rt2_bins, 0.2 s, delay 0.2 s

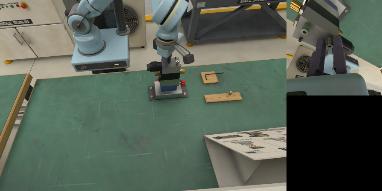R 446 370 215, 0 1 -100, 76 -65 -1, 15. Base. Camera 873 287 654, -56 -1 -83, 6 100 -5

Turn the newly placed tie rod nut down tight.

0 128 131 128 128 128 219 201 128 128 128
